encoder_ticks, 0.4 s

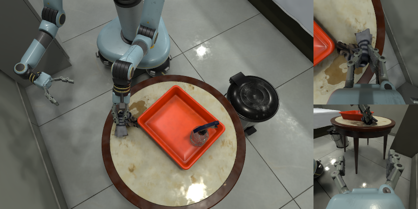R joints 40 12 68 90 -83 85, 606 -120 501, 19 96 -19, 98 -17 8, 104. L joints 41 -9 100 -8 -86 -161, 678 187 539, 58 -2 -81, 28 -93 22, 5. Torso joints 97. Camera 905 452 1397, -36 -14 -92, -26 96 -5
2499,2181,2820,3071,1101,3012,104,2515,1946,3188,1963,1074,221,5,97

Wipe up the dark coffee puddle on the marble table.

2498,2181,2821,3070,1103,3013,104,2395,1949,3361,1967,1014,220,6,97
